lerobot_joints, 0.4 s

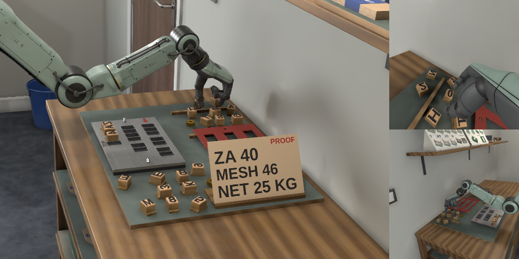R joints 9 37 79 9 -78 4, 802 -52 72, 4 18 -98, 99 -15 1, 30, tips 19 22 149, 19 90 150, 8 52 89, -13 48 79. Torso joints 628. Base. Camera -223 -1646 819, 47 78 -41, 87 -50 5
{"j1.pos": 9.1, "j2.pos": 36.5, "j3.pos": 79.3, "j4.pos": 8.9, "j5.pos": -78.1, "j6.pos": 4.5, "grip.pos": 26, "thumb_x.pos": 19.4, "thumb_y.pos": 22.0, "thumb_z.pos": 149.2, "index_x.pos": 19.5, "index_y.pos": 90.4, "index_z.pos": 150.1, "middle_x.pos": 7.7, "middle_y.pos": 51.9, "middle_z.pos": 89.0, "ring_x.pos": -13.1, "ring_y.pos": 48.0, "ring_z.pos": 79.4, "t1.pos": 628.1, "forward.pos": 0.0, "left.pos": 0.0, "turn_left.pos": 0.0}

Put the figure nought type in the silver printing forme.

{"j1.pos": 8.3, "j2.pos": 38.7, "j3.pos": 73.4, "j4.pos": 8.3, "j5.pos": -73.5, "j6.pos": 4.4, "grip.pos": 26, "thumb_x.pos": 19.4, "thumb_y.pos": 22.0, "thumb_z.pos": 149.2, "index_x.pos": 19.4, "index_y.pos": 90.0, "index_z.pos": 150.1, "middle_x.pos": 7.7, "middle_y.pos": 52.3, "middle_z.pos": 89.0, "ring_x.pos": -13.0, "ring_y.pos": 48.0, "ring_z.pos": 78.6, "t1.pos": 628.1, "forward.pos": 0.0, "left.pos": 0.0, "turn_left.pos": 0.0}
